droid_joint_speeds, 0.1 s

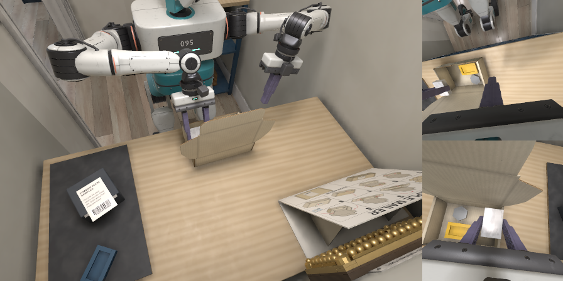R joints 115 22 -98 114 -92 82 90, 451 -43 106, 41 0 -91, 2 -100 1, 54. L joints 116 65 -88 118 -69 91 -125, 397 229 163, 16 -21 -96, 5 98 -20, 0. Torso joints 227. Base. Camera 867 -168 751, -50 21 -84, 31 95 6

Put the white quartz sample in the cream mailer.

[-0.02, -0.13, 0.02, -0.08, 0.00, 0.00, 0.06, 0.65, 0.01, -0.02, 0.00, 0.00, 0.00, 0.00, 0.02, 1.00, 0.001, 0.000, 0.000, 0.00]
